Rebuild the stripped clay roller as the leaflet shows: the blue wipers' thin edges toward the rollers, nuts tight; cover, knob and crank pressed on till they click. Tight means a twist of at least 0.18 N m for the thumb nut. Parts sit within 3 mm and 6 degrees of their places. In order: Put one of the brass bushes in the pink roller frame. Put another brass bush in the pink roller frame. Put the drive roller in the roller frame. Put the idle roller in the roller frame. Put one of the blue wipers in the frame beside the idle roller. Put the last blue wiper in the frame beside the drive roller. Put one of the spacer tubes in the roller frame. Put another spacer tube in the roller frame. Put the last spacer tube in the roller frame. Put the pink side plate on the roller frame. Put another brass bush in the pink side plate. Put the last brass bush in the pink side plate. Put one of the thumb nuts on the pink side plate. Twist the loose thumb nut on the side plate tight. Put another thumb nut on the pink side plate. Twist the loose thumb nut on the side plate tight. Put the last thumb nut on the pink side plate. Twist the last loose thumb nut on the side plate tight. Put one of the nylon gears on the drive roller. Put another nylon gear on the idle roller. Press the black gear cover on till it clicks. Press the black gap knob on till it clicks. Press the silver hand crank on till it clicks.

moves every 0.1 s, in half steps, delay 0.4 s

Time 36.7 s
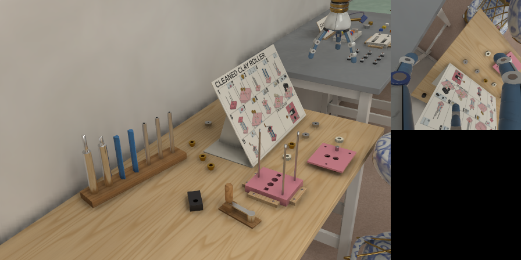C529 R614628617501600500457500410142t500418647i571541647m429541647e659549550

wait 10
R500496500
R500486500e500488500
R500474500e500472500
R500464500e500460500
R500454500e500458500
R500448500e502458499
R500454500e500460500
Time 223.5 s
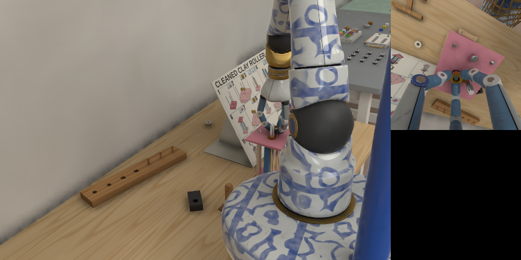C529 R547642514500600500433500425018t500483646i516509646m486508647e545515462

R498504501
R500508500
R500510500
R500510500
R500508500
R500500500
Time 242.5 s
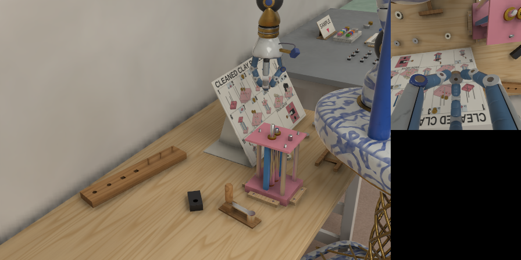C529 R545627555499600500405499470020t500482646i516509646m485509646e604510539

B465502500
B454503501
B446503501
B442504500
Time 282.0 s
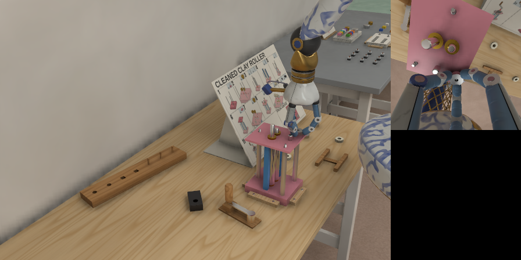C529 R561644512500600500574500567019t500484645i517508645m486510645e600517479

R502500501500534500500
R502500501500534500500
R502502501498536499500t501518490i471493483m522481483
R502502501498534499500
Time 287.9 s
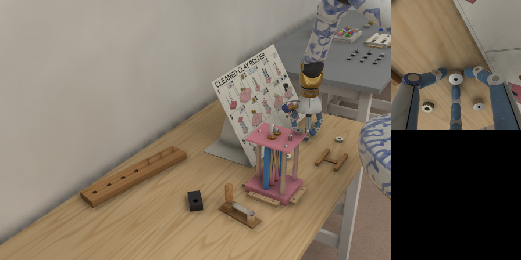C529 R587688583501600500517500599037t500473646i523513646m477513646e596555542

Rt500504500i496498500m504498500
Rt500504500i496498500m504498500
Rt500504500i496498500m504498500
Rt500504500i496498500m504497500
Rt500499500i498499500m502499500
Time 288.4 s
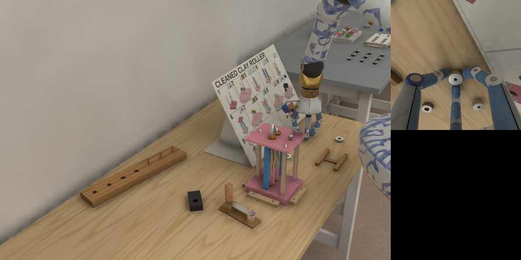C529 R587689584500600500517500599030t500477646i520511646m480511646e596556542

Rt500503499i495497498m505497498
Rt500507497i490494495m510494495
Rt500511495i487492492m514492492
Ri487493493
Rm512493493
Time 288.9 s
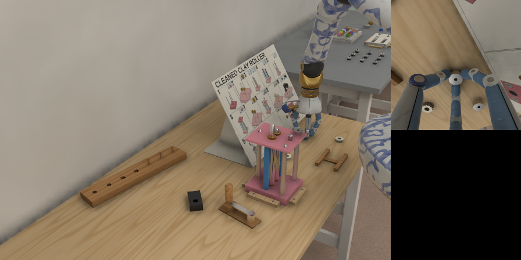C529 R587688584500600500517500599023t500480647i517510647m483510647e596555542

Ri488494494
hold
R500496500
R499478497500496500500
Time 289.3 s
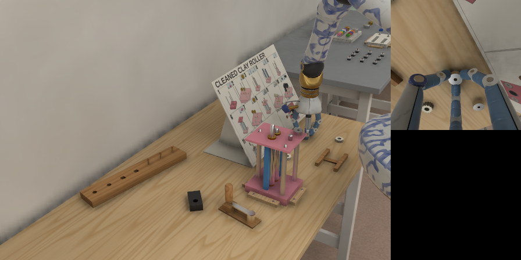C529 R587689584501600500517500599020t500481646i516508646m485509646e596556542

R498458492500490500500
R491442477500468500500
R485434461500446500500
R481436452500432500500
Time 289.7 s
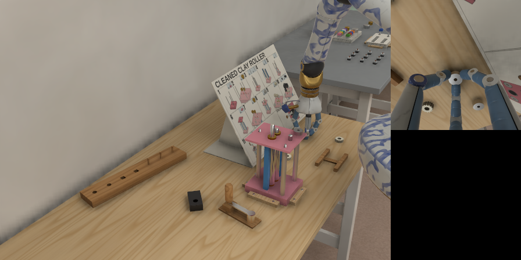C529 R587688583501600500517500599020t500481646i516508646m485509646e596555542

R481446449500424500500
R479454448500424500500
R480456446500424500500
R480456446498424499500
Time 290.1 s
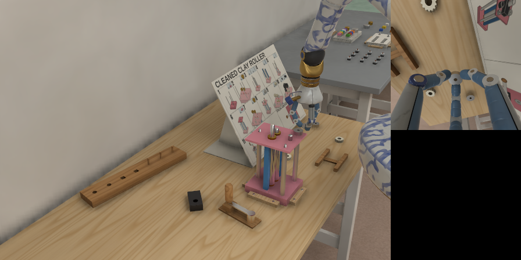C529 R584675577500600501487499599020t500481646i516508646m485509646e598545537

R479456448498424499500m511492494
R479456448500424500500
R480456446500424500500
R480454446500424500500
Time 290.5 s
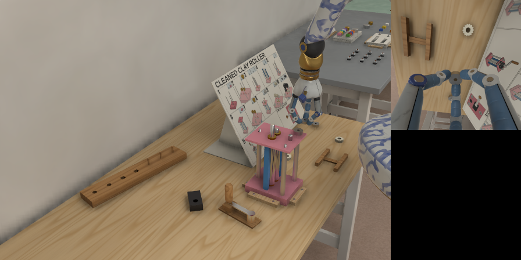C529 R580664566500600501435499576020t500481646i516508646m485509646e603534529

R479456448498426499500
R479456448499426497500
R481456449500424500500
R479456448500424500500
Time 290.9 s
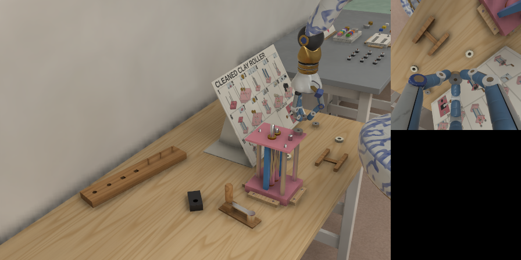C529 R575655554499600501404499527020t500481646i515508646m485509646e607525522

R481458449500426500500
R479458448498426499500
R480458446498426499500
R480460446500424500500
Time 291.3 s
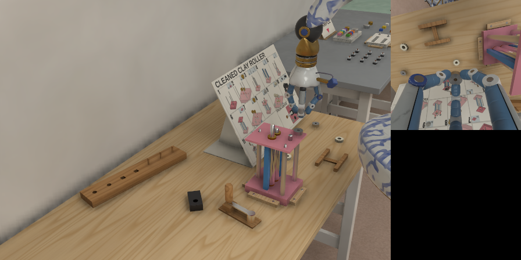C529 R570645543500600501405500470020t500481646i515508646m485509646e613519515

R478464445500424500500
R478468445498426499500
R477470444498424499500e505492474
R476476441500424500500e503494478
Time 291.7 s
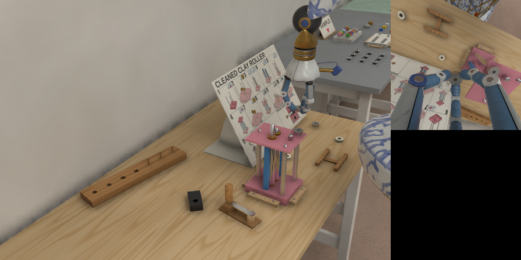C529 R566636531500600501436500423020t500481646i515508646m485509646e618515508

R477480440500424500500e502496487
R477484440498426499500e495498492
R474490438498426499500
R473500435498424499500
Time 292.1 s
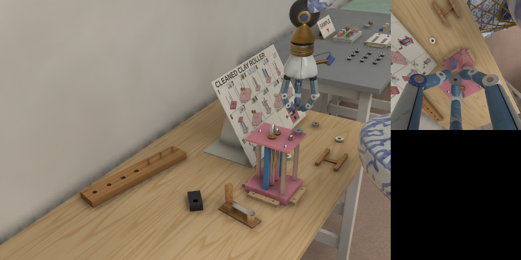C529 R561629519500600501489501401020t500481646i515508646m485509646e620512503

R475512436499426502500
R476534441499432502500
R479552448499442502500
R486556467499464502500
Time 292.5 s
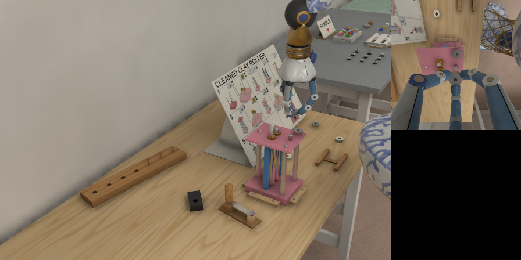C529 R555626505501600501545500411020t500481646i515508646m485509646e619512500

R495546485499484502500
R501526496
R500508500500500500500
hold
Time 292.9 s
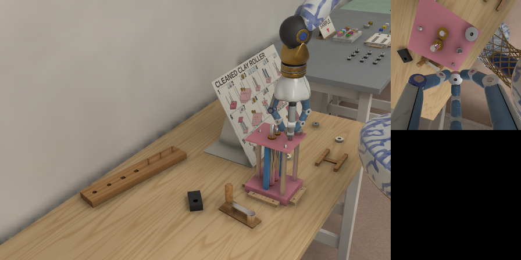C529 R550634493500600500581500442020t500481646i515508646m485509646e611516504

hold
R499502509
R499506516
R498506518
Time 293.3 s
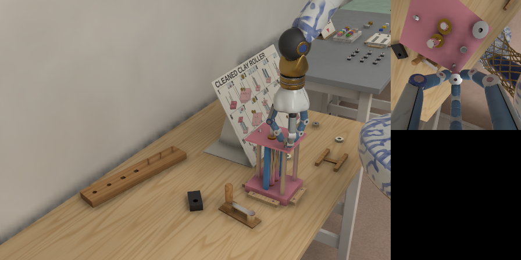C529 R550639492500600500583500445020t500481646i515508646m485509646e606518506

R497504515
R499502509
hold
hold
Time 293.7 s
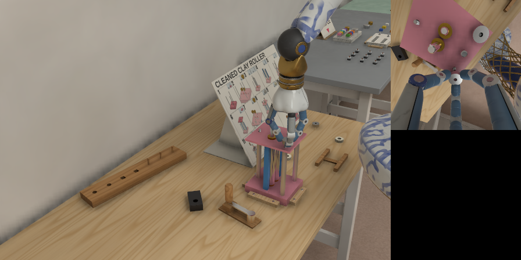C529 R550640494500600500583500445020t500481646i515508646m485509646e606519507

R500500500
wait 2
R500500500
R500504500
R500506500
R500508500
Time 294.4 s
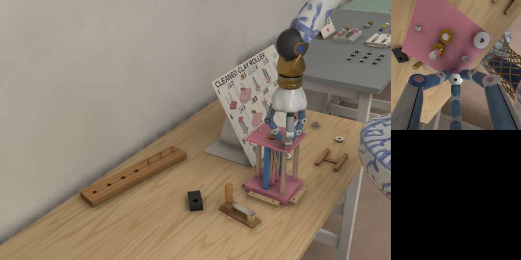C529 R550641496500600500583500445020t500481646i515508646m485509646e605519508

R500508500
R500508500
R500506500
R500504500
hold
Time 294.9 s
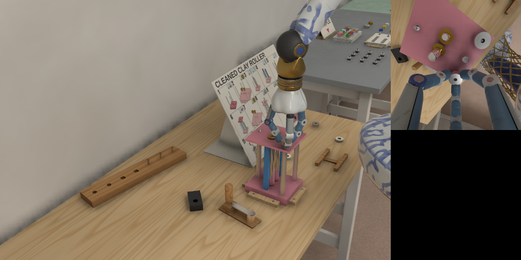C529 R550642496500600500583500445020t500481646i515508646m485509646e605520508

hold
R500500500
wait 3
Rt500510496m510492494
hold
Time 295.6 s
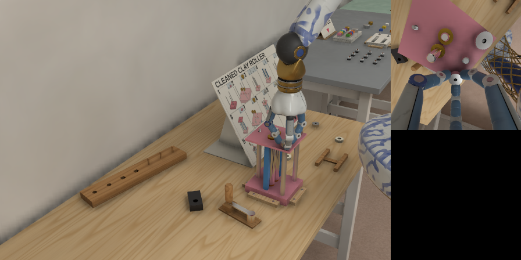C529 R549643496500600500583500445020t500481646i515508646m485509646e604521509

R500500500500522500500t500511495i486493493m512491493
R500500500500568500500t500512494i486492492m513490492
R498502499500602500500
R498502499500614500500
R498500499497616501500
R498500499498616499500
R498502499500614500500
